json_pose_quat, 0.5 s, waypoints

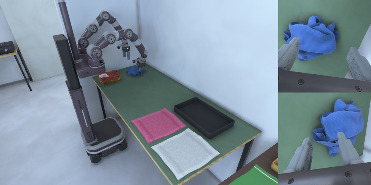R 516 -40 898, -4 57 -82, -9 81 57, 50. L 474 141 975, 1 0 -100, -1 100 0, 94. Base. Camera -260 -1556 1629, 38 76 -52, 87 -49 -7
{"right": {"position": [0.516, -0.040, 0.898], "rotation": [0.007, 0.050, -0.952, -0.302], "gripper": 0.050}, "left": {"position": [0.474, 0.141, 0.975], "rotation": [0.003, -0.004, 1.000, 0.002], "gripper": 0.094}, "base": [0.000, 0.000, 0.000]}

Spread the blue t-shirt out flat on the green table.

{"right": {"position": [0.523, -0.039, 0.882], "rotation": [0.004, 0.005, -0.926, -0.379]}, "left": {"position": [0.476, 0.135, 0.970], "rotation": [0.005, -0.009, 1.000, -0.001]}}
